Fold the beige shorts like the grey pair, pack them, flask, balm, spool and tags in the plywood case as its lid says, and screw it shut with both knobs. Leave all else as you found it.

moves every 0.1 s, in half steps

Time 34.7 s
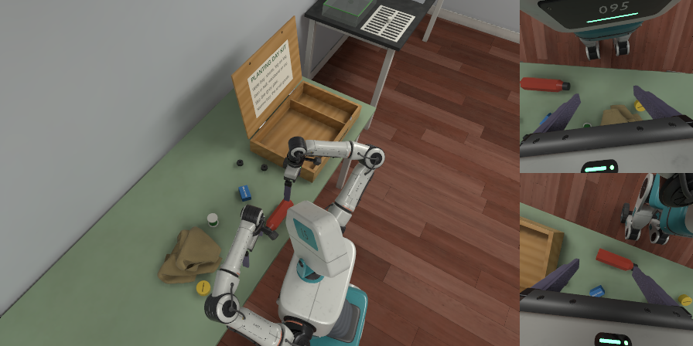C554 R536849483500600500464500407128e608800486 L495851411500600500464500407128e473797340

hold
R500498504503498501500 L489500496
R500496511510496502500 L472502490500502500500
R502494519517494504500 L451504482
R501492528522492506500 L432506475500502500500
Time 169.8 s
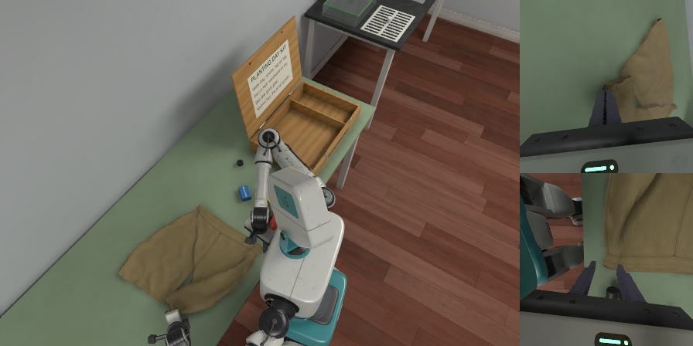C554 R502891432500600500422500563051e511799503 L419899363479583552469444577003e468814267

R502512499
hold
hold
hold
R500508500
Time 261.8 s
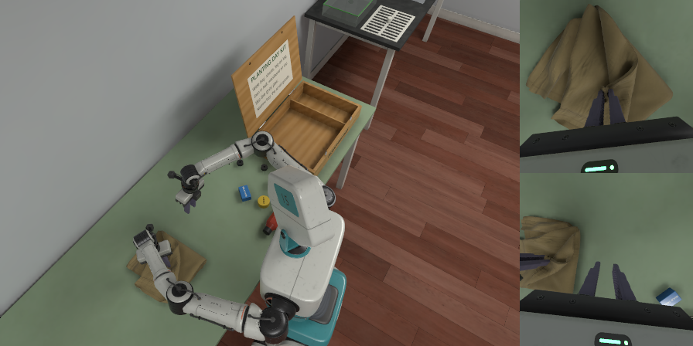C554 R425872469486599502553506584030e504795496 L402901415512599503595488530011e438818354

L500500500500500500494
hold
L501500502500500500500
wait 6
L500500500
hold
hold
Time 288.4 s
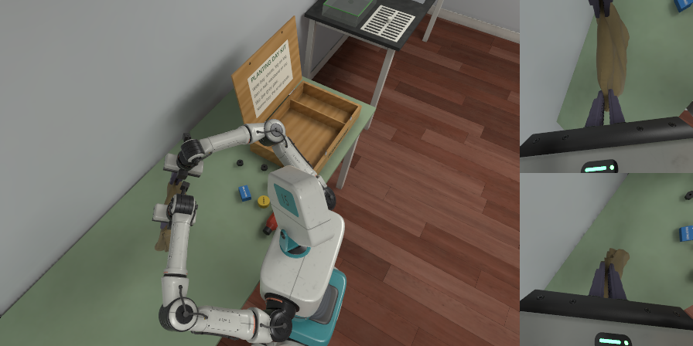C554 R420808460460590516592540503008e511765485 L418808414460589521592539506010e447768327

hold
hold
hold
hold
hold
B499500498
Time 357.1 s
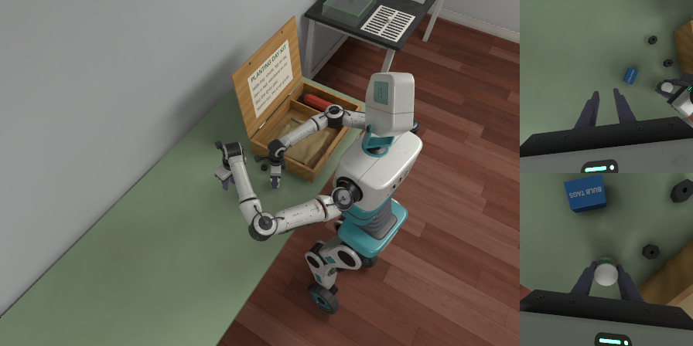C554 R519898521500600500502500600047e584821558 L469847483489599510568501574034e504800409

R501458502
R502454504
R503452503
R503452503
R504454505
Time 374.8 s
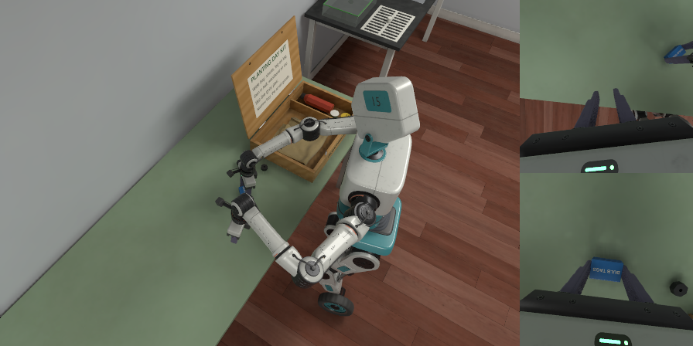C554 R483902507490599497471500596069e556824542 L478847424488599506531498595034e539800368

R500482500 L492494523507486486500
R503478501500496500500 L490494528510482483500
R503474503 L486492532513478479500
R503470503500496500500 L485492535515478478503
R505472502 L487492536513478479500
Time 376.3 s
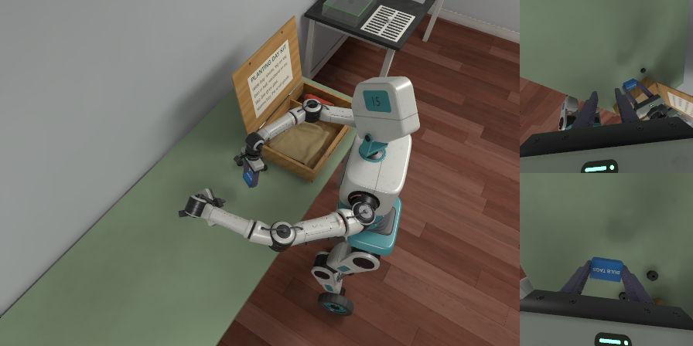C554 R490880513491599496451499587069e558812558 L467840452529582548457466584041e519798399

R527472532499482498500 L485490537513476479500
R529474538500480500500 L485492537513478479500
R533476540500480500500 L486492534513478479500
R533478540499482498500 L487490536513476479500
R532480543499482498500 L487492536512476477503
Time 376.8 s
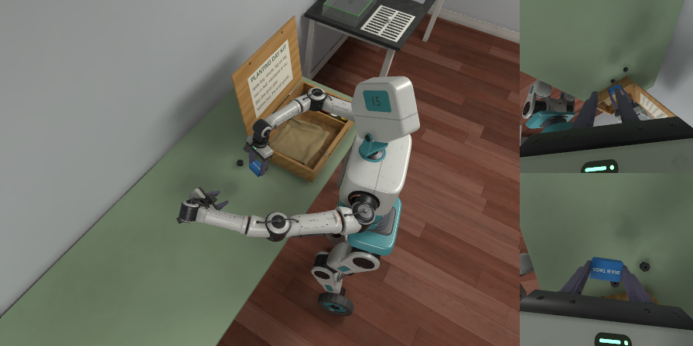C554 R499873524492599493436500577069e563809572 L463837462532569565433468567041e515801410

R532484543500482500500 L485492535514478477500
R532490543500482500500 L485492537515478478500
R531494541501480497500 L485492537513476479500
R530494539501480497500 L484490533513476479504
R530496539500480500500 L485490535513476479500
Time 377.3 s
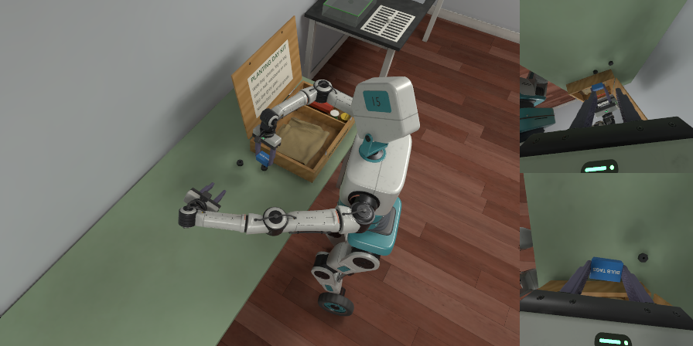C554 R507871536493599493422500563069e571808585 L459835472529553580414477546045e514805417

R530498544500480500500 L485490537513476479500
R530498546499478498500 L486490534515476478500
R530498546499478498500 L485490535515478478500
R530500546502480499500 L485490535513478479500
R531498548502480499500 L485492535513476479503
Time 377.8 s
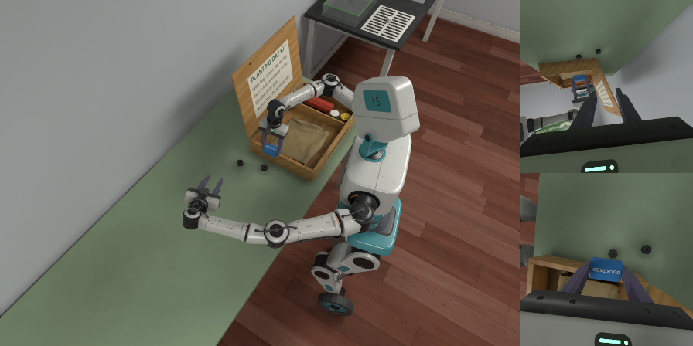C554 R515870548495599491412499548069e580809595 L455832481521538590404491526045e515812408

R531498548499478498500 L486490532515476478500
R532498549499478498500 L486490534515476478500
R533500551500480500500 L487492536515476478500
R533498551500480500500 L486490534515476478500
R531498548500480500500 L486490532513478479500e507510480
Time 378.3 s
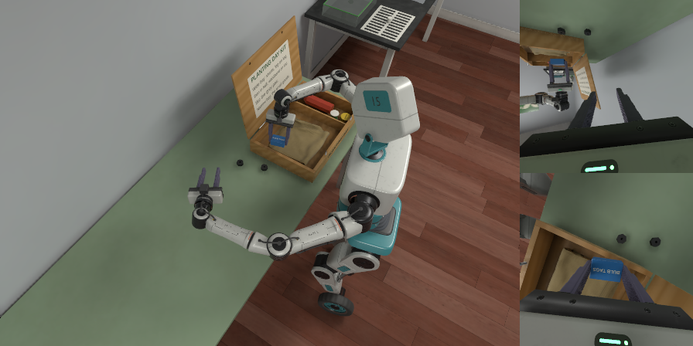C554 R525870563497599490404500527069e592810604 L451829492504521598401512501048e518818399

R528500545502482499500 L487492530510480483500e507506482
R523500538502486499500 L491494524509484485500e503506488
R516500528499490498500 L494496516506490489500
R508500514 L497500508504494494500
L499502503
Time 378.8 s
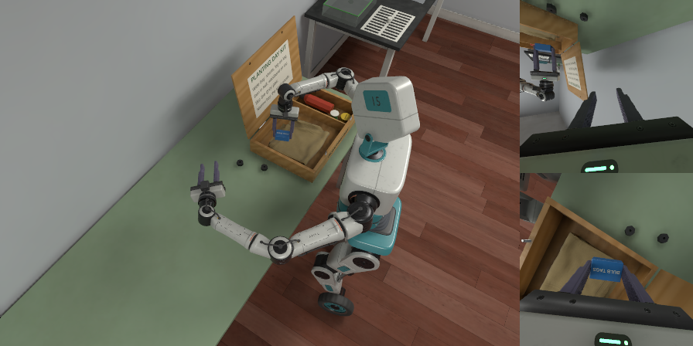C554 R529870570498599490401500517069e599810608 L449828497495515599403522492048e519819396

hold
hold
R500500500 B500500499
B500500491
B500500477
R501500502501500502500 L502500504 B500500461
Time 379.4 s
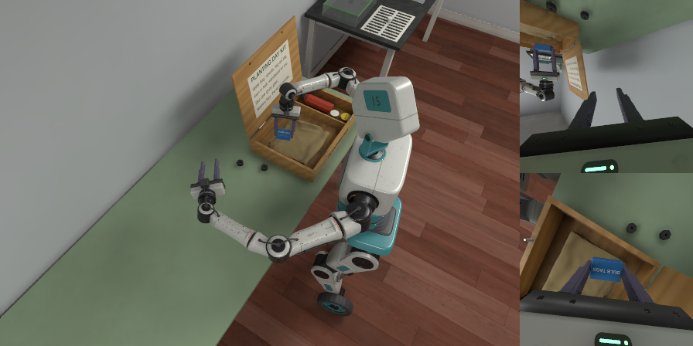C554 R532870573498599490402500521069e603810608 L450828502498515599403522495048e517820399

R503500503 B500500447
L502500504 B500500438
B500500434
L499500503 B500500435
R500500500 B500500439
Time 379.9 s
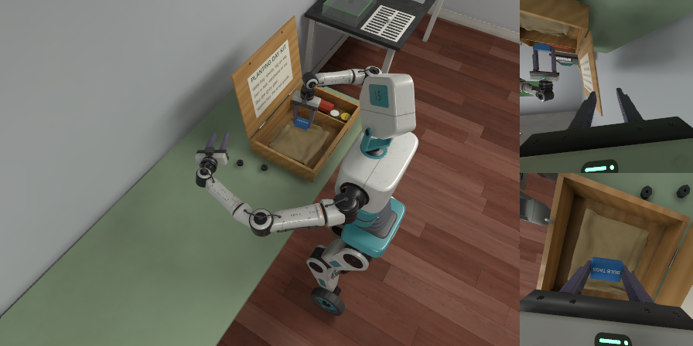C554 R555870590495600491409499540069e635810610 L459828538519515597404522516048e501820427

B500500448
B500500460
L498498496 B500500475
L498500494
R497500497 L498500494
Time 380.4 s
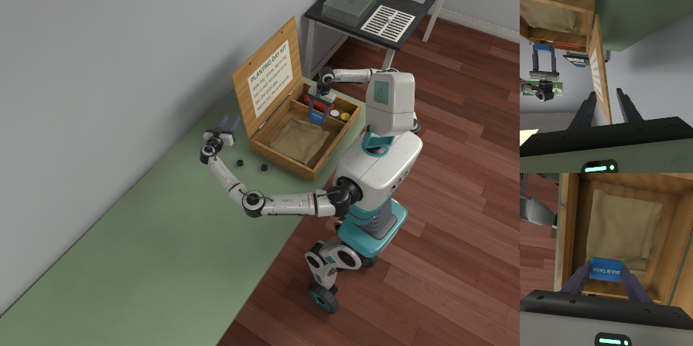C554 R573870600494599492416499554069e652810607 L471828563534515593407522530048e496819443

hold
hold
hold
hold
hold
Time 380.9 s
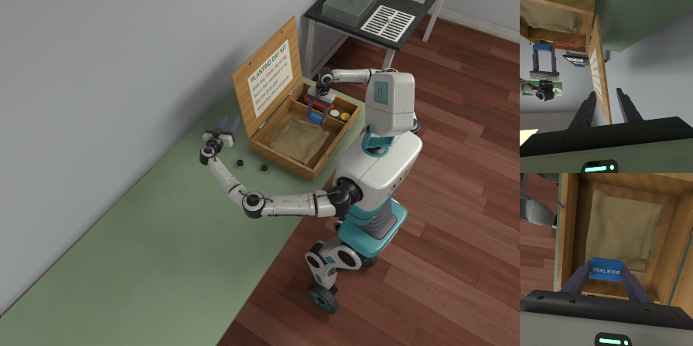C554 R572870599494600492416500554069e651810607 L470828562534515593407522530048e496819442

R504504514
R506508530
R509512546
R512516558
R514518568
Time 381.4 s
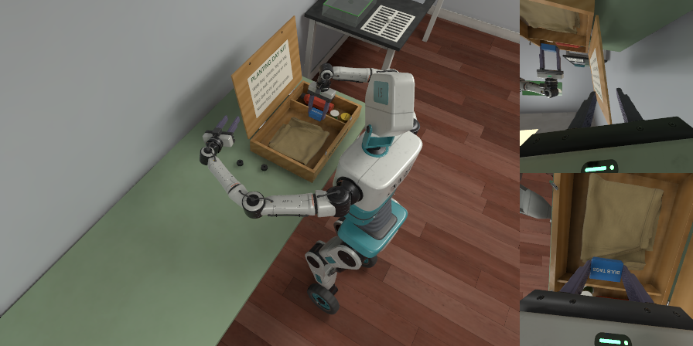C554 R575873611494599491416500554069e653811607 L470828562534515593407522530048e496820442

R514518572
R514518572
R514518572
R514518568
R511516561
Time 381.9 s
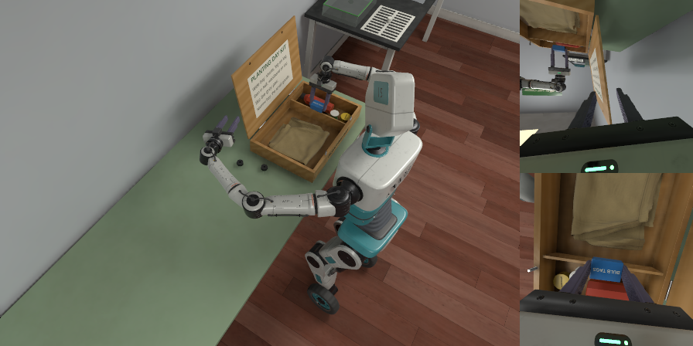C554 R578878629494599491416500554069e652813607 L470828562534515593407522530048e496819442

R508512549502502499500
R507508536
R504504520
hold
hold
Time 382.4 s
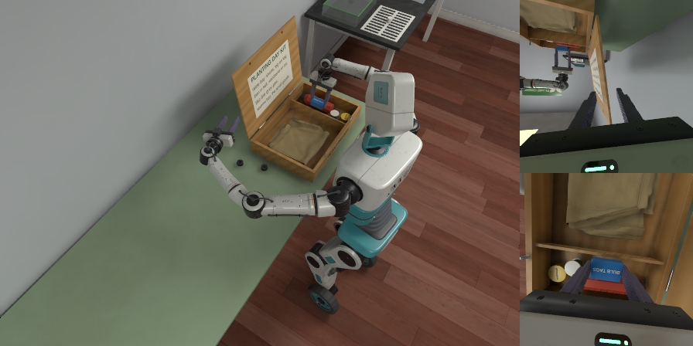C554 R580880637495600492416500555069e650814607 L470828562534515593407522530048e496819442

hold
R501502502
R501504506
R499508509
R499512507
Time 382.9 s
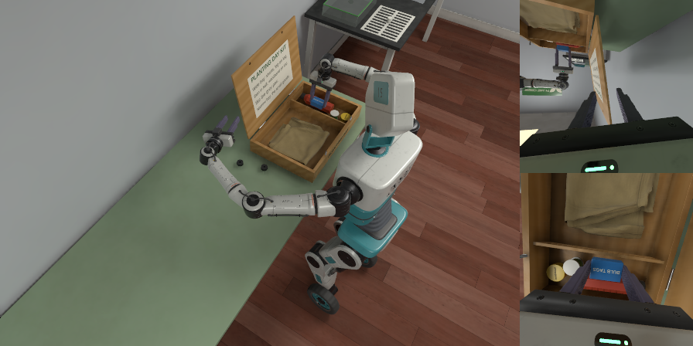C554 R580881638495600492416500555069e649814607 L470828562534515593407522530048e496820442

R501516506
R500520504
R499526503
R500530500
R500534500
